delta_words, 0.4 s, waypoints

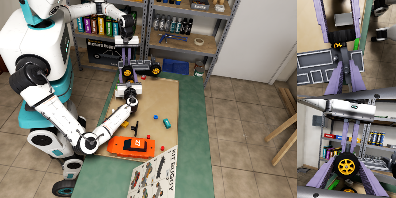R -52 757 935, -16 0 99, 99 0 16, 66. L -64 748 1013, 0 100 0, -99 0 -15, 17. Base. Camera 901, 7 72 69, 100 -9 0

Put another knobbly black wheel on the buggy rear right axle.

R left 2 away 10 tipaway 0 open 15 L up 1 tipaway 0 close 17 B500500500
